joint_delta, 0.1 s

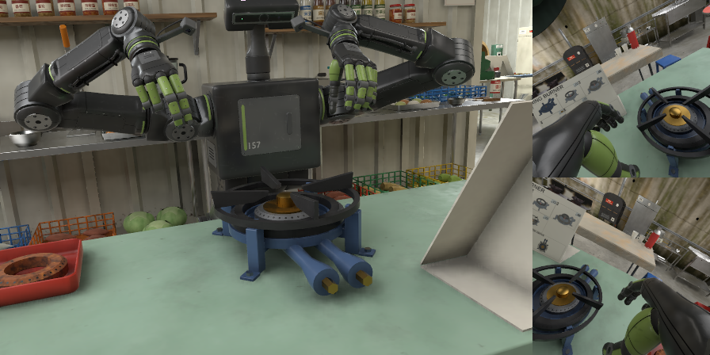R joints 140 79 -95 129 -85 81 -122, 373 -263 230, 16 22 -96, 99 -3 16, 70, tips 15 4 124, 24 89 126, 6 89 125, -10 40 66, -22 39 60. L joints 110 37 -62 130 -99 99 -87, 369 61 230, 15 -24 -96, -99 3 -16, 70, tips 15 -4 125, 21 -89 125, 4 -89 125, -12 -89 122, -28 -91 109. Torso joints 261. Base. Camera 1195 -368 325, -92 29 -25, 31 95 -5

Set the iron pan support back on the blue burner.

done
